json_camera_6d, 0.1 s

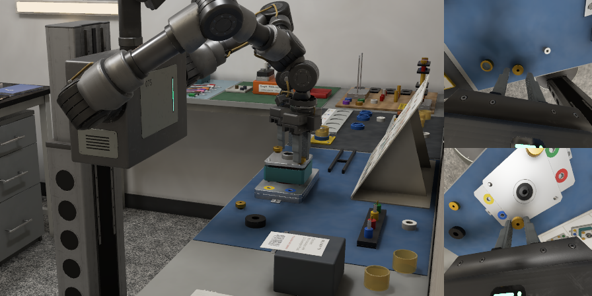R 203 22 1606, 0 96 27, 66 -21 72, 25. L 200 -14 1942, 0 96 27, -76 18 -62, 35. Base. Camera 566, 0 -96 -28
{"right": {"position": [0.203, 0.022, 1.606], "rotation": [-0.753, -0.180, 0.632, 0.658, -0.208, 0.724], "gripper": 0.025}, "left": {"position": [0.200, -0.014, 1.942], "rotation": [0.649, 0.203, -0.733, -0.761, 0.178, -0.624], "gripper": 0.035}, "base": [0.000, 0.000, 0.000]}

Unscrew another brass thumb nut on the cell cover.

{"right": {"position": [0.203, 0.022, 1.606], "rotation": [-0.724, -0.189, 0.663, 0.690, -0.200, 0.696], "gripper": 0.040}, "left": {"position": [0.201, -0.014, 1.942], "rotation": [0.649, 0.203, -0.733, -0.761, 0.178, -0.624], "gripper": 0.035}, "base": [0.000, 0.000, 0.000]}
